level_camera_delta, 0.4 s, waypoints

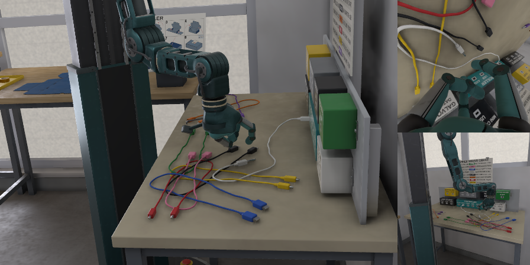R 70 475 1256, 39 76 52, 45 -65 61, 37, tips 0 29 107, 23 13 152, -22 13 152. Base. Camera 554, -2 33 94, 100 7 0

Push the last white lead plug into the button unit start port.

R500563531500551501500t500500499i500500499m499501500 B500500500
